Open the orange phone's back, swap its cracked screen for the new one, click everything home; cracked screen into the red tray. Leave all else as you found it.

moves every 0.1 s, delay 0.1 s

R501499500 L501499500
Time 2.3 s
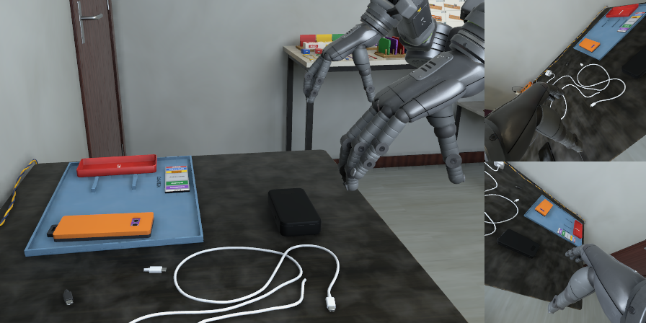C520 R547556488500600500400500505096t515488623i521606624m504606625r487607622l472604602e610541548 L544553379500600500600500495096t515512623i521394624m504394625r487393622l472396602e597535311

Lt507496501i500497499m500499500
Lt537473501i501491496m500491499r500496499
Lt557443487i503475486m500478495r498487495l497496497
Lt549419466i505470479m500462483r496472485l494491493
Lt509414453i504473478m500465480r496470480l490484486
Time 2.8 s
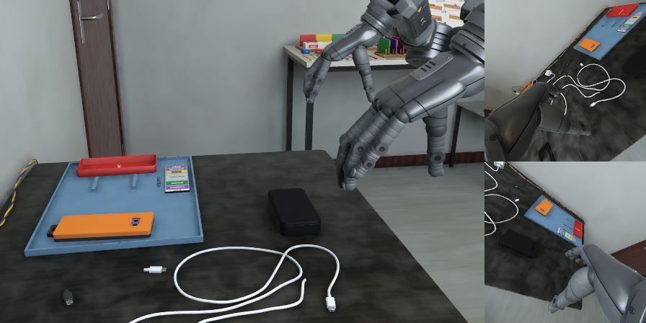C520 R547556488500600500400500505096t515488623i521606624m504606625r487607622l472604602e610541548 L544553379500600500600500495088t553486623i522384620m504383624r487388620l471395602e597535311

Lt485440465i503485485m500479484l491484485
Li501495495m500492492l495493493
Lt488491497i501497497m501500499l498498497
Lt493502505i501506505m501529519r500511509l499502501
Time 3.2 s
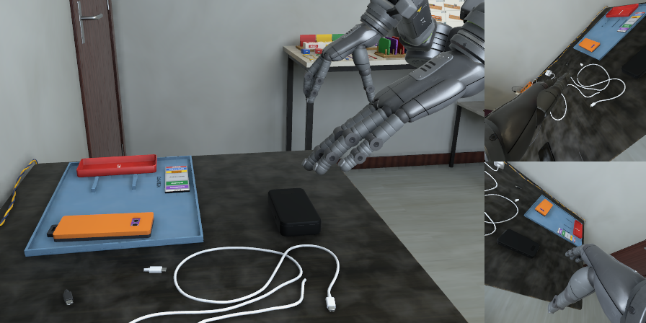C520 R547556488500600500400500505096t515488623i521606624m504606625r487607622l472604602e610541548 L544553379500600500600500495031t563401577i526361602m504348604r483358601l462381590e597535311

Lt491511513i502516512m501585516r503558521l502525513
Lt484517515i502525517m501605474r506597494l511566504
Lt477516512m501573443r506585451l516576470
Lt477508505i501510505m501526451r504542440l511548450
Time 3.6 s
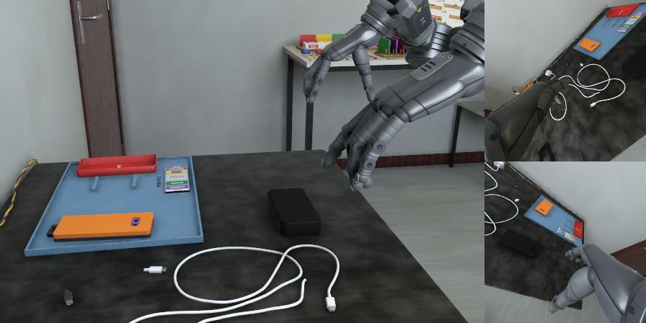C520 R547556488500600500400500505096t515488623i521606624m504606625r487607622l472604602e610541548 L544553379500600500600500495000t555412590i528377614m505435617r487421619l467415606e597535311

Lt485506501i501504502m500503481r501507464l507513464
Lt494506496i500504502m500500493
Lt502508498m500499495r500500497l501499495
Lt500503499l500499496
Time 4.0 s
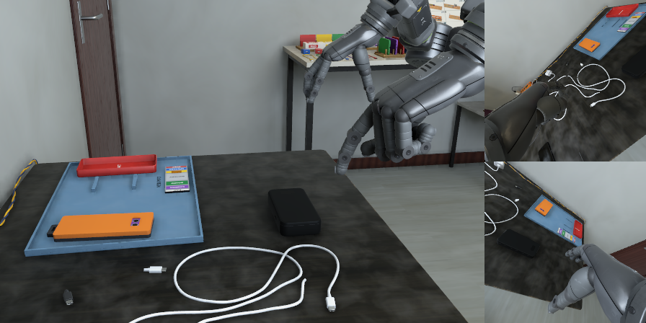C520 R547556488500600500400500505096t515488623i521606624m504606625r487607622l472604602e610541548 L544553379500600500600500495000t532417595i529388620m506460568r490463560l478464559e597535311

L502501500499503499500t500503500
L502504500498507497500t500502500
L503507499497512495500e500507501
L504510499496517494500e500511501
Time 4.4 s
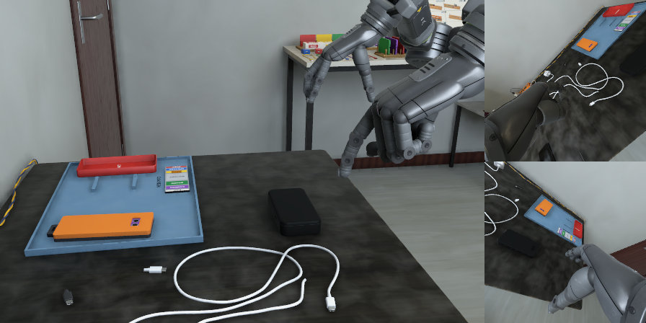C520 R547556488500600500400500505096t515488623i521606624m504606625r487607622l472604602e610541548 L544554379502600499600498491000t533422594i529390621m506459564r490463559l478463555e597536311

L505512500495521493500e500512501
L505514500495525493500e501513501
L505514499497528493500e502514501
L505515499498530494500e503516500
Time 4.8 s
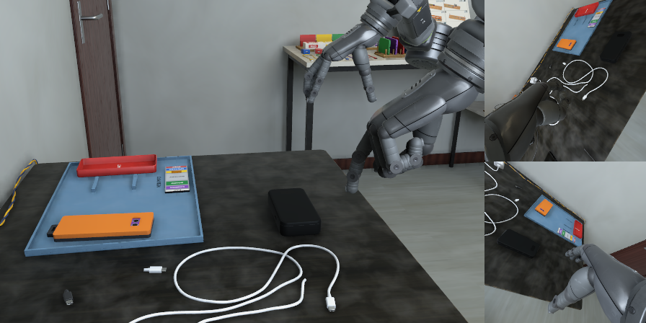C520 R547556488500600500400500505096t515488623i521606624m504606625r487607622l472604602e610541548 L546559379510599491593487464000t533422594i529390621m506459564r490463559l478463555e597540311

L504515499500531495500e503516500
L504514499501531497500e503516501
L503512498503530498500e503515500
L502510499504527500500e503514501
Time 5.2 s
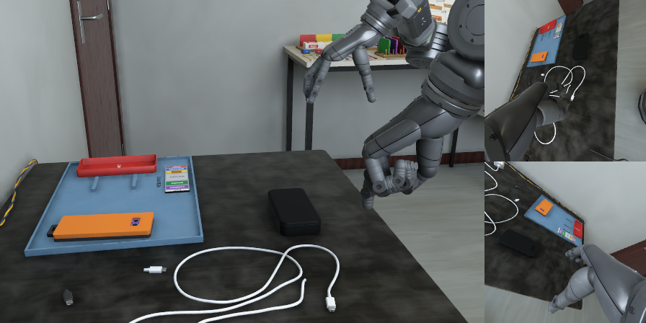C520 R547556488500600500400500505096t515488623i521606624m504606625r487607622l472604602e610541548 L547565378512598485569481430000t533422594i529390621m506459564r490463559l478463555e599546311

L501509499505524501500e503512501
L500507500505520502500e503510501
L500506499504515502500e503508500
L500503500503510502500
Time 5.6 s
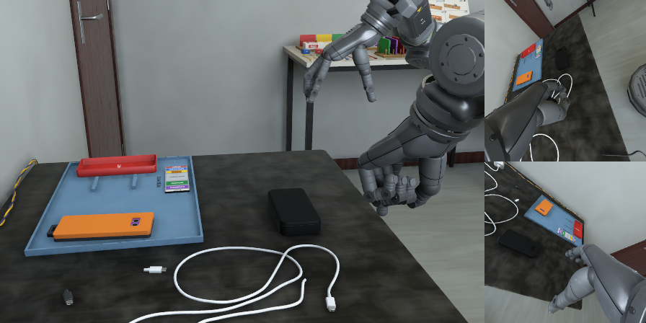C520 R547556488500600500400500505096t515488623i521606624m504606625r487607622l472604602e610541548 L547569378506599488541487410000t533422594i529390621m506459564r490463559l478463555e600551311

L501501500
L501500500500502501500
hold
hold
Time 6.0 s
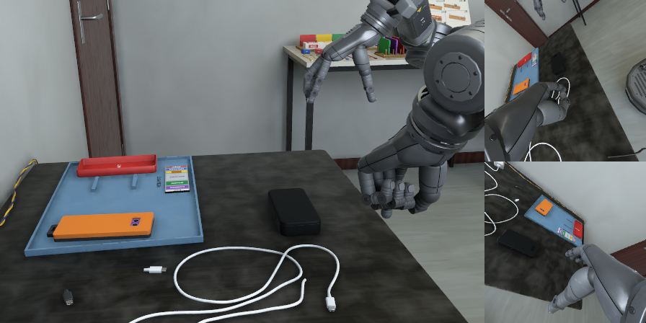C520 R547556488500600500400500505096t515488623i521606624m504606625r487607622l472604602e610541548 L547570378504599490533490406000t533422594i529390621m506459564r490463559l478463555e601553311

hold
hold
L501498500
L502497500
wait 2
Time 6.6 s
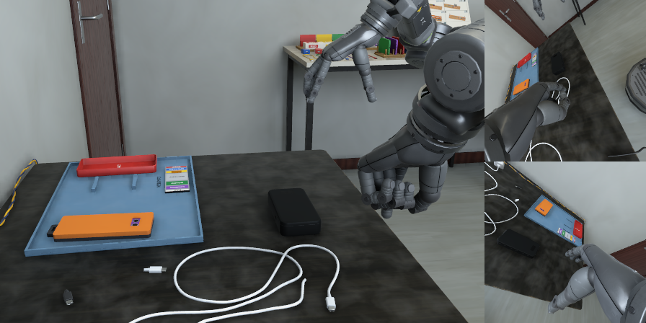C520 R547556488500600500400500505096t515488623i521606624m504606625r487607622l472604602e610541548 L547570378503599490533489406000t533422594i529390621m506459564r490463559l478463555e601552311

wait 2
Ri498500500m500487500r500495501
Ri496500500m500461491r500472499l501485506
Ri495500500m501444468r501440477l505454502
Rm502455454r502443452l507438477
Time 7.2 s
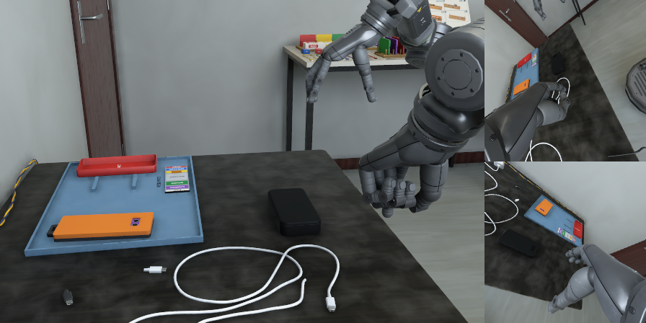C520 R547556488500600500400500505094t515488623i519605624m504588624r487596623l472601604e610541548 L547570378503599490533489406000t533422594i529390621m506459564r490463559l478463555e601552311

Ri498500500m502479461r505469448l506455454
Rm501495480r502494470l504484459
Rr500499493l500499480
Rr500500498l501500497
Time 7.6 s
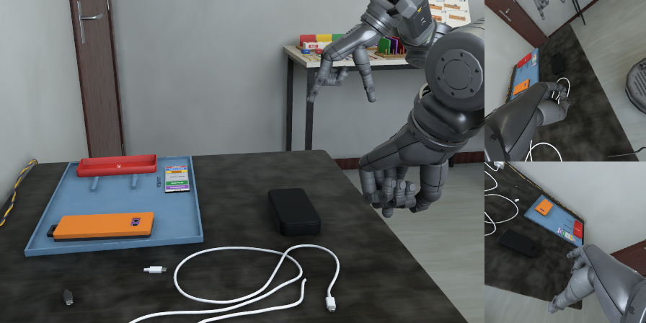C520 R547556488500600500400500505072t515488623i515605624m506544576r490540569l478538566e610541548 L547570378503599490533489406000t533422594i529390621m506459564r490463559l478463555e601552311

Rr500500497l501500497
R501499499499500500500
R501501496498499499500r500500499l500500498
R500503493496498498500
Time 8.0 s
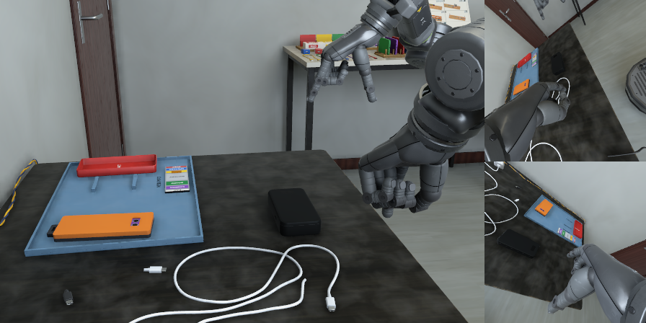C520 R547556488500600500400500505072t515488623i515606624m506544574r490540566l479539560e610541548 L547570378503599490533489406000t533422594i529390621m506459564r490463559l478463555e601552311

R500505490494497496500e498501498
R500505487492497495500l500501500e499500500
R500506484489496494500e498501498
R500507480487496494500e498503498
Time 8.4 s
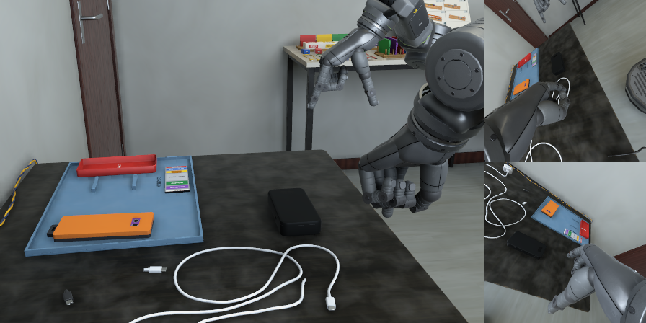C520 R547558484506600492400506501072t515488623i515606624m506544574r490540566l479539560e610541548 L547570378503599490533489406000t533422594i529390621m506459564r490463559l478463555e601552311

R500507477485496493500e498504498
R500506474482496492500e497504497
R500503472479497490500e497504497
R499501471477498490500e497504497
